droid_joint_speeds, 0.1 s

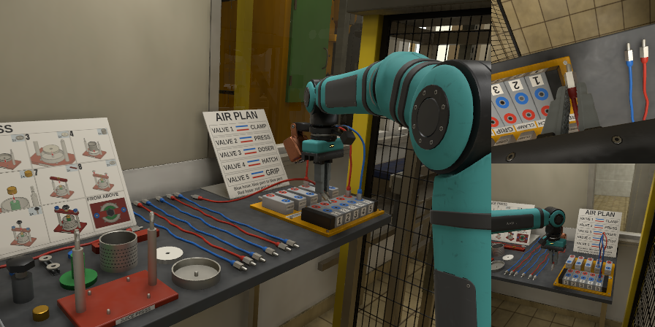R joints 45 11 85 -2 87 -37, 551 -494 127, -7 1 -100, 13 99 0, 11. Base. Camera 99 385 402, 61 -76 -22, -78 -63 4

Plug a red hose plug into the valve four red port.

[0.28, -0.10, -0.02, 0.47, -0.36, -0.34, 1.00, 0.000, 0.000, 0.00]
